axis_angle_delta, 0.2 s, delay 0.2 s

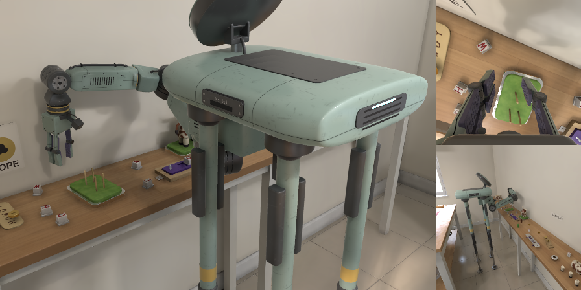R 638 277 981, 10 2 -99, 37 -93 2, 45. Base. Camera -626 729 1554, 70 -60 -40, -65 -76 0

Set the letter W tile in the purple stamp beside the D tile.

position: 3.1 8.7 -3.2; rotation: -0.09 -0.10 0.99 28.2
base: 0.0 0.0 0.0
